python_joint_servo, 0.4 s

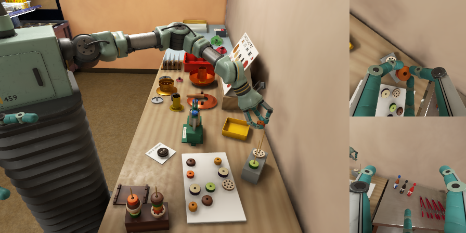R joints 46 20 -23 136 70 -83 140, 500 -5 506, 63 77 -7, 76 -63 -14, 142, tips 0 -82 147, 71 41 147, -71 41 147. L joints 35 93 -54 80 84 -46 -133, 425 763 237, 48 38 -79, 66 44 61, 21, tips 0 12 141, 22 -6 145, -21 -5 145. Torso joints 479. Base. Camera 886 129 764, -73 38 -57, 47 88 -2
right.servo_j([0.810, 0.347, -0.399, 2.367, 1.226, -1.449, 2.443])
right.gripper.move(0.142)
right.move_thumb(0.000, -0.082, 0.147)
right.move_index(0.071, 0.041, 0.147)
right.move_middle(-0.071, 0.041, 0.147)
left.servo_j([0.615, 1.624, -0.945, 1.397, 1.462, -0.798, -2.314])
left.gripper.move(0.021)
left.move_thumb(0.000, 0.012, 0.141)
left.move_index(0.022, -0.006, 0.145)
left.move_middle(-0.021, -0.005, 0.145)
torso.move(0.479)
base.move(0.000, 0.000, 0.000)

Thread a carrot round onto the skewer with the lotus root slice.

right.servo_j([0.810, 0.348, -0.399, 2.369, 1.226, -1.449, 2.444])
left.servo_j([0.627, 1.546, -0.920, 1.257, 1.506, -0.799, -2.441])
left.gripper.move(0.007)
left.move_thumb(0.000, 0.011, 0.141)
left.move_index(0.005, -0.003, 0.138)
left.move_middle(-0.004, -0.003, 0.139)
